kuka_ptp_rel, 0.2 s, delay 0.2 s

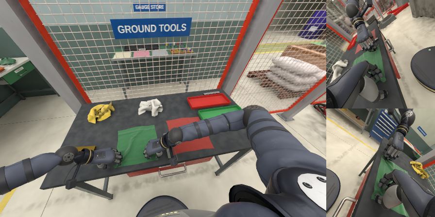R joints 66 42 -104 118 52 -35 11, 369 -31 865, 1 3 -100, 24 97 3, 21, tips 16 32 123, 21 67 124, 4 68 125, -12 66 121, -28 68 110. L joints 68 64 -104 114 98 -33 -51, 382 182 866, 0 -3 -100, -10 99 -3, 36, tips 16 -21 124, 21 -72 125, 4 -72 125, -12 -73 121, -28 -75 109. Torso joints 765. Base. Head -15 45. Camera 129 -21 1479, 68 -18 -71, -26 -97 0

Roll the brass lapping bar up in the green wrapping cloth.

R: PTP_REL {A1 0.41, A2 0.14, A3 0.17, A4 0.50, A5 0.34, A6 -0.39, A7 0.12}
R: GRIP(31.7)
L: PTP_REL {A1 0.53, A2 0.39, A3 0.17, A4 0.61, A5 0.00, A6 -0.50, A7 0.46}
L: GRIP(45.2)
L: SET_thumb({thumb_x -0.9, thumb_y 4.4, thumb_z -0.1})
L: SET_index({index_x 0.4, index_y -4.5, index_z 0.7})
L: SET_middle({middle_x -0.2, middle_y -4.5, middle_z -0.1})
L: SET_ring({ring_x 0.0, ring_y -4.9, ring_z 0.0})
L: SET_little({little_x -0.1, little_y -4.9, little_z 0.0})
